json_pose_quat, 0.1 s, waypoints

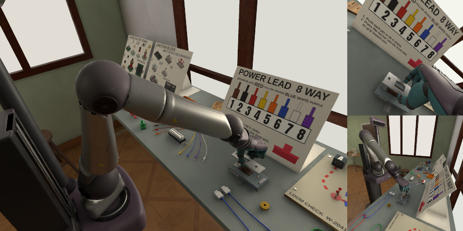R 525 -140 76, 0 0 -100, 100 7 0, 17, tips 15 24 124, 15 68 125, 6 43 65, -10 41 58, -21 40 52. Base. Camera 70 -522 650, 38 75 -53, 85 -51 -12
{"arm": {"position": [0.525, -0.140, 0.076], "rotation": [0.002, 0.681, 0.732, -0.001], "gripper": 0.017, "thumb": [0.015, 0.024, 0.124], "index": [0.015, 0.068, 0.125], "middle": [0.006, 0.043, 0.065], "ring": [-0.010, 0.041, 0.058], "little": [-0.021, 0.040, 0.052]}, "base": [0.000, 0.000, 0.000]}

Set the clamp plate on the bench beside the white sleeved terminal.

{"arm": {"position": [0.527, -0.088, 0.080], "rotation": [0.001, 0.681, 0.733, -0.001], "gripper": 0.003, "thumb": [0.016, 0.035, 0.122], "index": [0.017, 0.056, 0.122], "middle": [0.006, 0.044, 0.064], "ring": [-0.010, 0.041, 0.057], "little": [-0.021, 0.041, 0.051]}}
